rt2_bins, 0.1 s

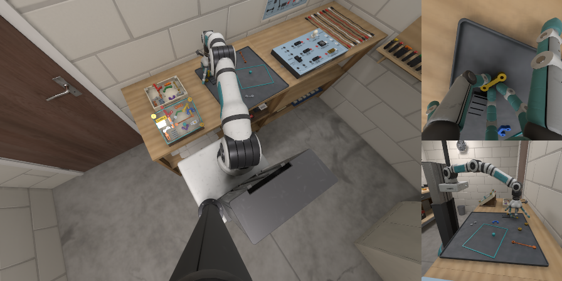R 736 -271 20, 0 0 -100, -54 -84 0, 19, tips 0 -16 147, 111 -36 131, 10 14 147, -11 15 147, -113 -37 129. Base. Camera -9 157 825, 31 -19 -93, -51 -86 0

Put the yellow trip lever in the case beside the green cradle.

0 128 128 128 128 128 128 239 128 130 128 128 128 128 127 127 128 129 127 128 128 128 128 128 128 128
